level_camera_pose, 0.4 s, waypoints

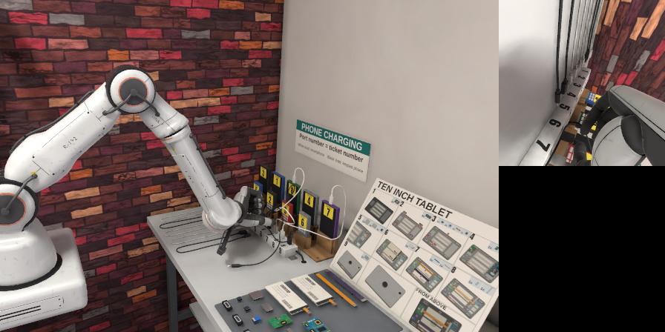R 82 592 1211, 84 37 41, -44 0 90, 6, tips 25 47 155, 25 87 157, 9 61 105, -14 57 94, -30 56 85. Base. Camera 662, 1 32 95, 100 -3 0
R521648553584537541456500590006t500500500i500500500m500500500r500500500l500500500 B500500500

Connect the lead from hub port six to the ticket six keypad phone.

R508643538570556545461477589006t500499499i499500500
